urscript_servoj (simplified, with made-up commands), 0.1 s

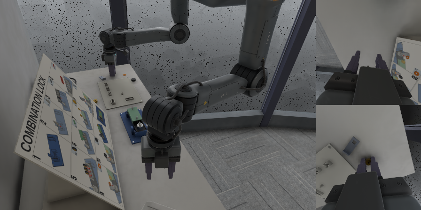R joints -10 -5 21 100 29 -88 -29, 323 -390 15, 0 0 -100, -35 -94 0, 17. L joints -11 0 15 111 17 -101 41, 347 365 90, 0 0 -100, 95 -32 0, 49. Torso joints 562. Base. Camera 494 698 595, -31 -74 -60, -93 37 2
right: servoj([-0.1800, -0.0824, 0.3580, 1.7463, 0.5030, -1.5427, -0.5095])
right: rq_move(209)
left: servoj([-0.1922, 0.0058, 0.2565, 1.9378, 0.2926, -1.7588, 0.7117])
left: rq_move(123)
set_torso([0.562])
set_base([0.000, 0.000, 0.0000])

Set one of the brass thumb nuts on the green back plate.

right: servoj([-0.1974, -0.0534, 0.3294, 1.8007, 0.5152, -1.5973, -0.4881])
right: rq_move(222)
